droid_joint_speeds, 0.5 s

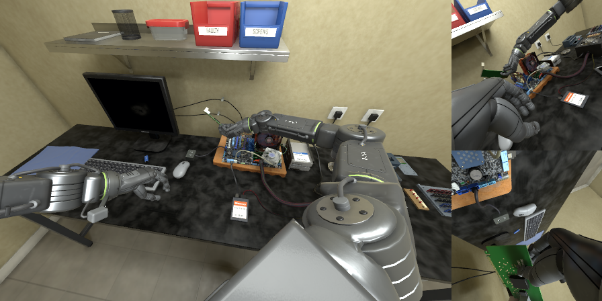R joints 49 75 -63 86 -30 30 -15, 605 -389 223, 99 12 -6, -13 83 -55, 0, tips 12 35 103, 20 42 105, 5 43 105, -8 36 47, -18 35 43. L joints 125 20 -141 114 41 14 80, 418 -43 249, -17 -29 -94, -31 92 -23, 17, tips 13 -25 104, 20 -54 105, 6 -55 105, -8 -34 56, -18 -33 50. Torso joints 770. Camera 120 -51 644, 58 -43 -70, -59 -80 0

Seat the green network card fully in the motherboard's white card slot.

[0.24, -0.07, -0.20, -0.16, -0.09, -0.12, 0.78, 1.00, 0.000, 0.000, 0.000, 0.000, 0.000, 0.000, 0.000, 0.000, 0.000, 0.000, 0.000, 0.000, 0.000, 0.000, 0.000, 0.00, 0.00, 0.00, 0.00, 0.00, 0.00, 0.00, 0.79, 0.000, 0.000, 0.000, 0.000, 0.000, 0.000, 0.000, 0.000, 0.000, 0.000, 0.000, 0.000, 0.000, 0.000, 0.000, 0.000]
